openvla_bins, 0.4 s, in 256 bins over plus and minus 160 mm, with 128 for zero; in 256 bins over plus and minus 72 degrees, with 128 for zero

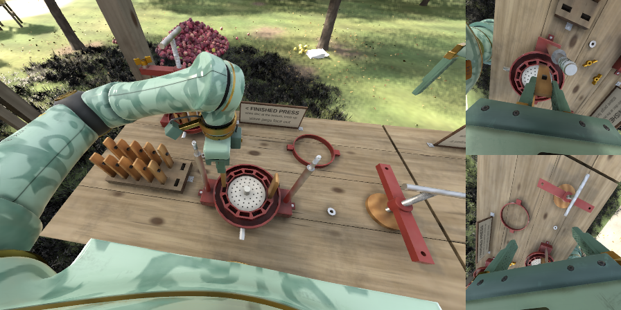R 441 -103 318, 0 59 81, 43 73 -53, 110. L -28 20 409, 0 59 81, 4 -81 59, 29. Base. Head 9 54. Camera 1369, 0 -59 -81

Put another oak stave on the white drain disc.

128 128 128 128 128 128 255 129 140 142 128 132 134 1 128 128 128 128 128
